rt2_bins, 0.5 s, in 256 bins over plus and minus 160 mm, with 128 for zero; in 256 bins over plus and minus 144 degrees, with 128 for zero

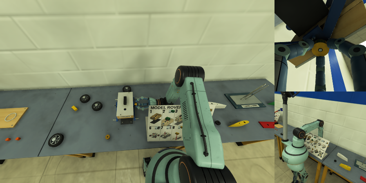R 426 177 128, 0 100 0, -39 0 92, 27, tips 0 -21 147, 19 11 147, -18 11 147. Base. Camera 43 205 767, 62 -4 -78, -7 -100 0

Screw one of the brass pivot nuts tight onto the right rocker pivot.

0 128 128 128 128 128 128 178 128 120 129 135 133 128 121 132 129 128 128 128
